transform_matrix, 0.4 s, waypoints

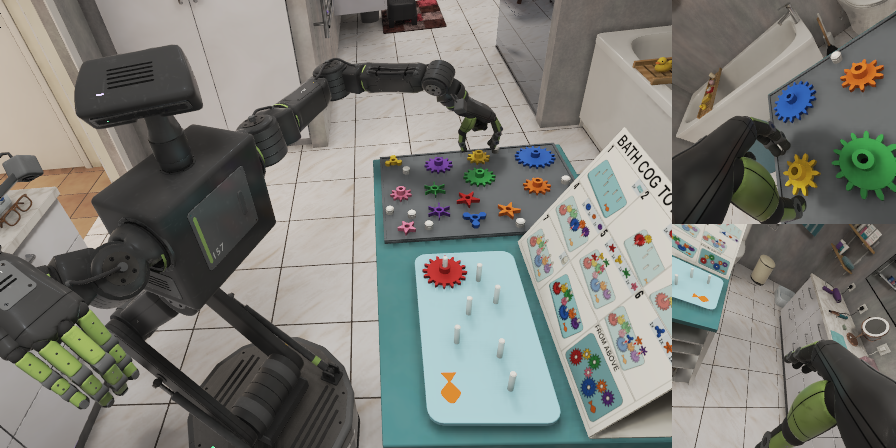R 263 -384 334, 0 0 -100, 100 0 0, 96, tips 15 -12 123, 21 106 124, 4 106 125, -13 107 122, -28 104 102. L 432 582 50, -1 0 -100, -80 -60 1, 58, tips 15 -11 124, 24 -83 125, 6 -83 125, -10 -40 66, -21 -39 60. Base. Camera 685 -500 738, -43 64 -64, 88 46 -12
right matrix: 0.000 1.000 0.001 0.263 1.000 0.000 0.001 -0.384 0.001 0.001 -1.000 0.334; gripper: 0.096; thumb: 0.015 -0.012 0.123; index: 0.021 0.106 0.124; middle: 0.004 0.106 0.125; ring: -0.013 0.107 0.122; little: -0.028 0.104 0.102
left matrix: 0.597 -0.802 -0.011 0.432 -0.802 -0.597 0.004 0.582 -0.010 0.006 -1.000 0.050; gripper: 0.058; thumb: 0.015 -0.011 0.124; index: 0.024 -0.083 0.125; middle: 0.006 -0.083 0.125; ring: -0.010 -0.040 0.066; little: -0.021 -0.039 0.060
base: 0.000 0.000 0.000

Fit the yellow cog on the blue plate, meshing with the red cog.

right matrix: 0.000 1.000 0.000 0.263 1.000 0.000 0.001 -0.384 0.001 0.000 -1.000 0.334
left matrix: 0.598 -0.802 -0.009 0.432 -0.802 -0.598 0.007 0.584 -0.011 0.003 -1.000 0.049; index: 0.024 -0.084 0.125; middle: 0.007 -0.084 0.125
